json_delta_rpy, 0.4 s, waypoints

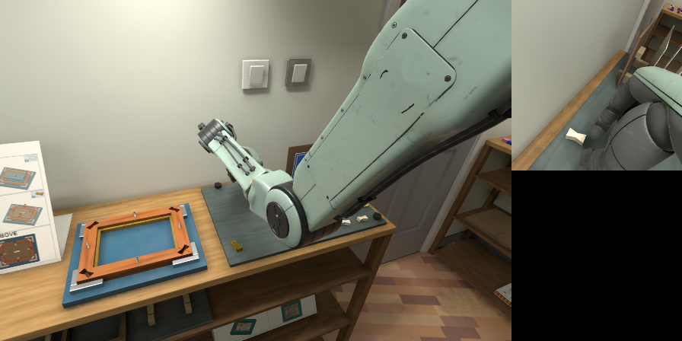R 692 -137 77, 34 -1 -94, -1 -100 0, 6, tips 19 38 149, 21 73 150, 8 53 90, -13 49 80. Base. Camera 6 258 588, 71 -48 -52, -53 -85 5

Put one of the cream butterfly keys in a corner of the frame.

{"arm": {"position": {"x": 3.7, "y": -6.9, "z": -3.9}, "rotation": {"roll": -0.2, "pitch": 0.7, "yaw": -0.2}, "grip": 0.06, "thumb": {"thumb_x": -0.1, "thumb_y": -1.0, "thumb_z": 0.2}, "index": {"index_x": -0.5, "index_y": 1.1, "index_z": 0.2}, "middle": {"middle_x": 0.5, "middle_y": 0.2, "middle_z": -0.7}, "ring": {"ring_x": -0.2, "ring_y": 0.0, "ring_z": 0.9}}}
